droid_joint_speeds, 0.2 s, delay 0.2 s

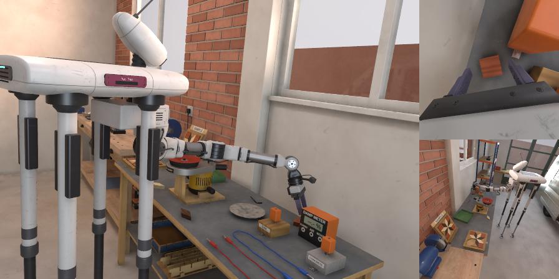R joints -1 82 89 57 89 66 20, 848 -384 80, 9 -36 -93, -96 -27 1, 81. Torso joints 683. Base. Camera -515 -987 646, 73 66 -19, 68 -73 9

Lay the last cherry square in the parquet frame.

[0.01, -0.11, 0.05, -0.05, 0.05, -0.11, 0.05, 0.26, 0.000, 0.000, 0.000, 0.00]
